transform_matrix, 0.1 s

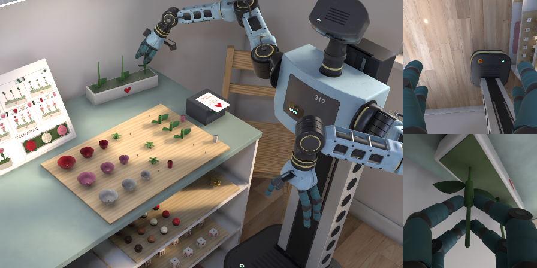R 181 -796 934, 38 -35 -86, 64 77 -3, 9, tips 19 -13 130, 19 11 131, -19 6 131, -19 -7 131. L 447 233 1087, 0 0 -100, 0 -100 0, 112, tips 19 66 131, 19 -66 131, -19 -66 131, -19 66 131. Base. Camera 1291 760 2012, -55 -57 -61, -76 64 8
right matrix: -0.666 0.642 0.380 0.181 0.539 0.766 -0.349 -0.796 -0.515 -0.028 -0.857 0.934; gripper: 0.009; thumb: 0.019 -0.013 0.130; index: 0.019 0.011 0.131; middle: -0.019 0.006 0.131; ring: -0.019 -0.007 0.131
left matrix: 1.000 0.000 -0.003 0.447 0.000 -1.000 0.000 0.233 -0.003 0.000 -1.000 1.087; gripper: 0.112; thumb: 0.019 0.066 0.131; index: 0.019 -0.066 0.131; middle: -0.019 -0.066 0.131; ring: -0.019 0.066 0.131
base: 0.000 0.000 0.000

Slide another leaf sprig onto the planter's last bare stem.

right matrix: -0.666 0.642 0.378 0.180 0.540 0.766 -0.350 -0.797 -0.514 -0.029 -0.857 0.910; gripper: 0.000; thumb: 0.019 -0.012 0.130; index: 0.019 0.009 0.130; middle: -0.019 0.003 0.130; ring: -0.019 -0.003 0.130
left matrix: 1.000 0.000 -0.002 0.447 0.000 -1.000 0.000 0.233 -0.002 0.000 -1.000 1.087
